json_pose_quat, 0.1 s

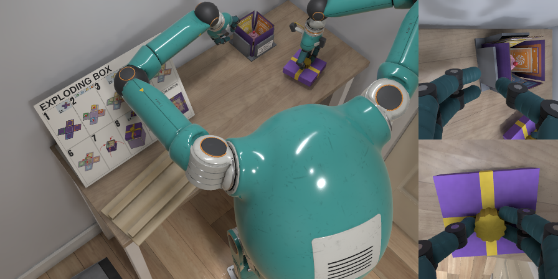R 451 -253 851, 0 -1 -100, 52 -85 0, 23, tips 0 -21 145, 12 20 146, -12 21 147. L 610 -33 919, 36 -46 -81, 12 -84 53, 15, tips 0 17 145, 12 -16 147, -12 -16 147. Base. Camera -392 416 2021, 49 -18 -85, -36 -93 0
{"right": {"position": [0.451, -0.253, 0.851], "rotation": [0.003, 0.962, 0.272, -0.003], "gripper": 0.023, "thumb": [0.000, -0.021, 0.145], "index": [0.012, 0.020, 0.146], "middle": [-0.012, 0.021, 0.147]}, "left": {"position": [0.610, -0.033, 0.919], "rotation": [0.265, 0.944, 0.108, 0.163], "gripper": 0.015, "thumb": [0.000, 0.017, 0.145], "index": [0.012, -0.016, 0.147], "middle": [-0.012, -0.016, 0.147]}, "base": [0.000, 0.000, 0.000]}

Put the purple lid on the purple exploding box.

{"right": {"position": [0.455, -0.251, 0.861], "gripper": 0.009, "thumb": [0.000, -0.008, 0.141], "index": [0.012, 0.011, 0.143], "middle": [-0.012, 0.010, 0.144]}, "left": {"rotation": [0.264, 0.945, 0.108, 0.163], "gripper": 0.016}}
